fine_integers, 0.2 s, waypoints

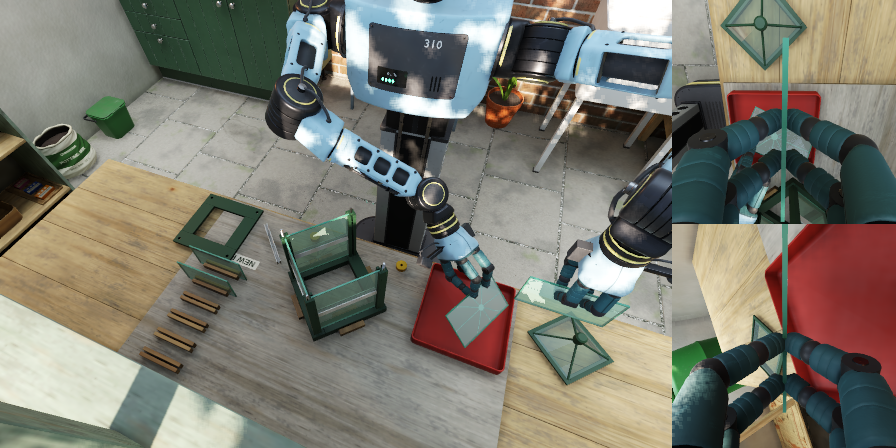R 437 245 117, 39 66 -64, -33 -55 -77, 0, tips 19 -5 130, 19 7 130, -19 6 130, -19 -6 130. L 486 365 260, 0 0 -100, 100 -4 0, 0, tips 19 6 130, 19 -6 130, -19 -6 131, -19 6 131. Camera 846 125 810, -54 -25 -80, -35 93 -5
43689,24482,11732,-22046,6053,-2879,0,1873,-549,12975,1857,683,13032,-1857,649,13043,-1857,-588,13019,48556,36512,25999,22606,21784,18,0,1868,623,13000,1857,-619,13006,-1857,-637,13072,-1857,596,13107

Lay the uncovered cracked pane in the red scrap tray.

43476,24553,8372,-21893,5951,-2806,0,1850,1553,11674,1857,-2706,10513,-1857,-2702,10482,-1857,2692,10536,48539,36520,26020,22607,21786,17,0,1842,-1390,11881,1757,2762,10323,-1957,2863,10471,-1857,-3096,10208
